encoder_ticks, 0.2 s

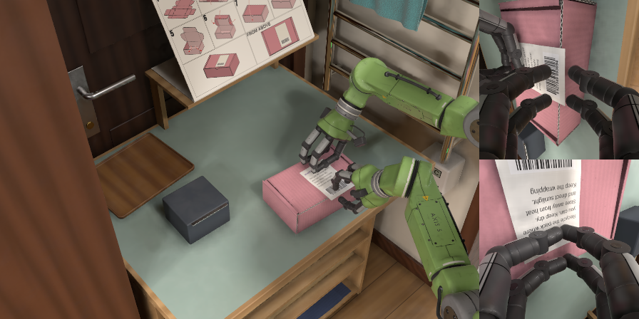R joints -3 27 36 25 65 -97 -53, 650 -24 81, 10 58 -81, 11 80 59, 0, tips 18 -3 141, 18 7 146, -18 10 147, -18 1 140. L joints -33 -33 67 64 0 -71 48, 533 -11 90, 67 -10 -74, -73 10 -68, 16, tips 18 16 147, 18 -16 147, -18 -16 147, -18 16 147. Torso joints 739. Base. Camera -29 774 1140, 54 -45 -71, -67 -74 -4
2014,2352,2463,2329,2786,947,1442,0,18,-3,141,18,7,146,-18,10,147,-18,1,140,1673,1671,2814,2780,2052,1245,2595,16,18,16,147,18,-16,147,-18,-16,147,-18,16,147,739,0,0,2048

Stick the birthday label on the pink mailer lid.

2014,2362,2439,2319,2787,958,1428,0,18,13,129,18,-29,119,-18,-29,118,-18,23,122,1657,1660,2745,2809,1922,1390,2626,16,18,16,147,18,-16,147,-18,-16,147,-18,16,147,738,0,0,2048
